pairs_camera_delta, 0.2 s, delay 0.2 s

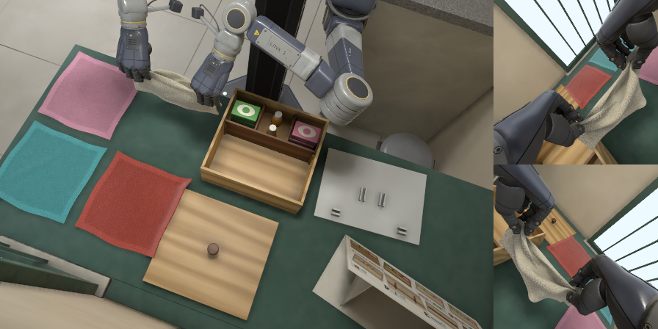R -266 -237 1037, -6 36 93, -5 93 -36, 4, tips 16 30 124, 22 50 125, 4 49 126, -13 47 122, -28 49 109. L -108 -181 1026, -6 36 93, 59 -74 32, 1, tips 17 -35 124, 22 -52 126, 4 -50 127, -12 -47 121, -28 -49 109. Base. Camera 1130, 7 -36 -93

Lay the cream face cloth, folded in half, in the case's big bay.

R: position x=+56 y=+18 z=-10 rotation rx=+0.1 ry=-0.6 rz=-0.3 grip=-4 thumb thumb_x=+4 thumb_y=+37 thumb_z=-17 index index_x=-3 index_y=-20 index_z=-10 middle middle_x=+1 middle_y=-13 middle_z=-7 ring ring_x=+0 ring_y=+0 ring_z=+0 little little_x=+0 little_y=+0 little_z=+0 | L: position x=+56 y=+18 z=-10 rotation rx=-0.3 ry=+0.1 rz=-0.1 grip=-1 thumb thumb_x=+3 thumb_y=-37 thumb_z=-19 index index_x=-4 index_y=+26 index_z=-13 middle middle_x=+2 middle_y=+13 middle_z=-7 ring ring_x=+0 ring_y=+0 ring_z=+0 little little_x=+0 little_y=+0 little_z=+0 | base forward=+0 left=+0 turn_left=+0.0
